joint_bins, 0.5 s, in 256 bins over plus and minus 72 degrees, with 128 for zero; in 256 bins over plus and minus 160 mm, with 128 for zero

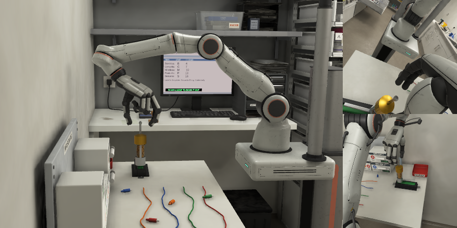R joints 3 42 60 -60 155 126, 597 -29 1107, -2 -2 -100, -97 24 1, 70, tips 21 21 176, 33 112 178, 9 112 178, -14 57 94, -31 55 85. Torso joints 586. Camera 628 1717 1460, -9 -98 -18, -100 9 1

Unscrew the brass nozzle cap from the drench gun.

136 125 139 172 96 184 130 128 128 128 128 128 128 128 128 128 128 128 128 128 128 128 128
